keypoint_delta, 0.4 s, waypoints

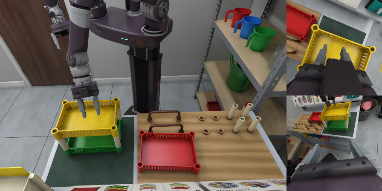R -406 479 866, 39 59 -71, -91 10 -41, 94. L -228 570 472, 13 86 -49, -97 2 -22, 46. Base. Camera 803, -2 71 71, 100 3 0

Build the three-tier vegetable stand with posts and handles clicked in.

R501500500499500500499500500 L637506481542500496527500534 B500500500
